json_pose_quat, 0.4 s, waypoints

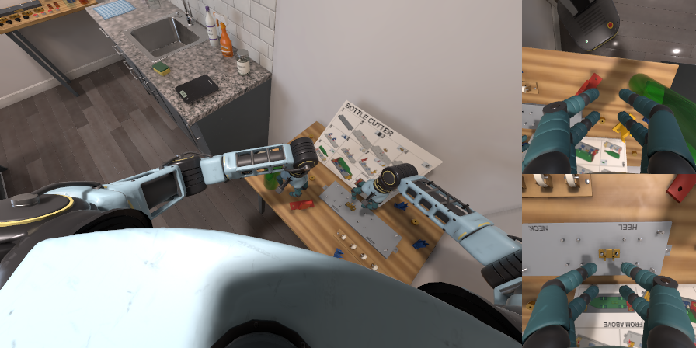R 434 -348 105, 0 -1 -100, 59 81 -1, 31, tips 19 -24 131, 19 23 131, -19 23 131, -19 -23 131. L 383 -40 199, 1 1 -100, 51 86 1, 26, tips 18 21 131, 19 -21 131, -19 -21 131, -19 20 131. Base. Camera 115 11 803, 44 10 -89, 22 -98 0
{"right": {"position": [0.434, -0.348, 0.105], "rotation": [0.002, 0.310, 0.951, -0.003], "gripper": 0.031, "thumb": [0.019, -0.024, 0.131], "index": [0.019, 0.023, 0.131], "middle": [-0.019, 0.023, 0.131], "ring": [-0.019, -0.023, 0.131]}, "left": {"position": [0.383, -0.040, 0.199], "rotation": [0.003, 0.262, 0.965, 0.004], "gripper": 0.026, "thumb": [0.018, 0.021, 0.131], "index": [0.019, -0.021, 0.131], "middle": [-0.019, -0.021, 0.131], "ring": [-0.019, 0.020, 0.131]}, "base": [0.000, 0.000, 0.000]}

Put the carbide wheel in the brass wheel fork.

{"right": {"position": [0.434, -0.348, 0.108], "rotation": [0.000, 0.311, 0.950, -0.003], "index": [0.019, 0.024, 0.131], "middle": [-0.019, 0.022, 0.130]}, "left": {"thumb": [0.018, 0.021, 0.132], "middle": [-0.019, -0.022, 0.131], "ring": [-0.019, 0.021, 0.131]}}
